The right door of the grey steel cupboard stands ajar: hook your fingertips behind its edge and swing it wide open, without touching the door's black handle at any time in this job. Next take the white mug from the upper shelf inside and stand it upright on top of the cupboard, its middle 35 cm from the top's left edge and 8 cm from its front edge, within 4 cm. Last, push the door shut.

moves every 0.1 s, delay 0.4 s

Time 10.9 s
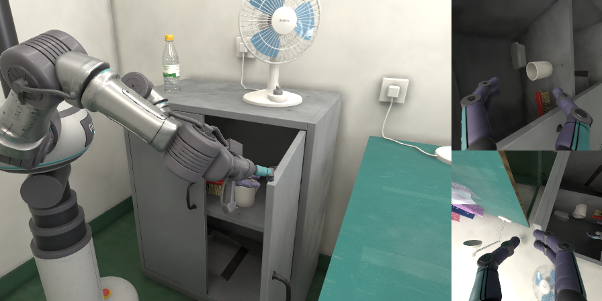C523 R515566369563553557423540549016t500486596i508513597m492513597e439517357 L494612481562554556459584464064t500538596i508463597m492463597e435547475

R500520500e500520500 L500520500e500520500
R500520500e500520500 L500520500e500520500
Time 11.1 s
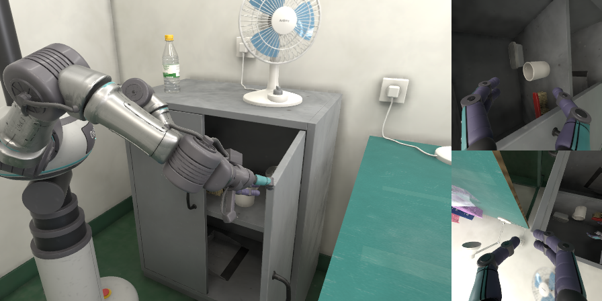C523 R515570369563553557423540549016t500486596i508513597m492513597e439521357 L494617481562554556459584464064t500538596i508463597m492463597e435551475

R500519500e500520501 L499519500e500519501
R500519500e500520501 L500519500e500519501
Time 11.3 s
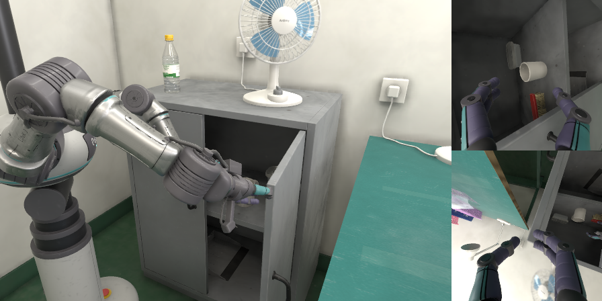C523 R514575369563553557423540549016t500486596i508513597m492513597e439526357 L494621481562554556459584464064t500538596i508463597m492463597e435555475

R499520500e500520500 L500520500e500520500
R499520500e500520500 L500520500e500520500
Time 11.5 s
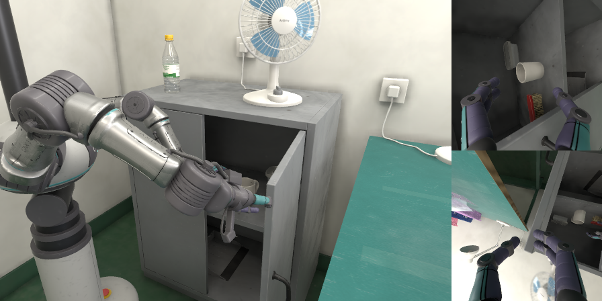C523 R514579369563553557423540549016t500486596i508513597m492513597e439530357 L494626481562554556459584464064t500538596i508463597m492463597e435560475

R500519500e500520500 L500519500e500519500
R500519500e500520500 L500519500e500519500
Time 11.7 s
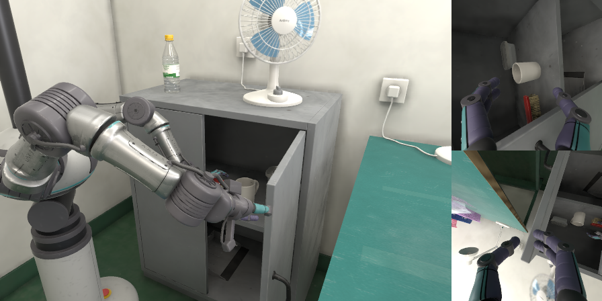C523 R515583369563553557423540549016t500486596i508513597m492513597e439534357 L494630481562554556459584464064t500538596i508463597m492463597e435564475

R500519500e500520500 L500519500e500519500
R500518500e499519501 L500518500e500518501
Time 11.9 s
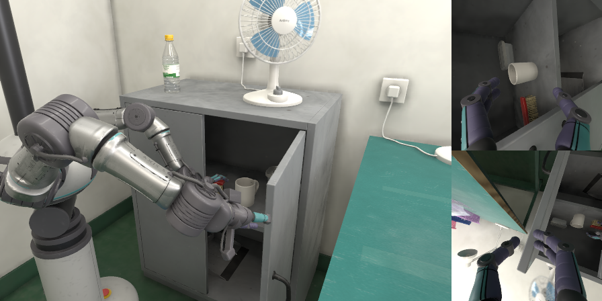C523 R514588369563553557423540549016t500486596i508513597m492513597e439539357 L494634481562554556459584464064t500538596i508463597m492463597e435569475

R500514500e499518502 L500514500e499515501
R500509500e498513501 L499509500e499510501
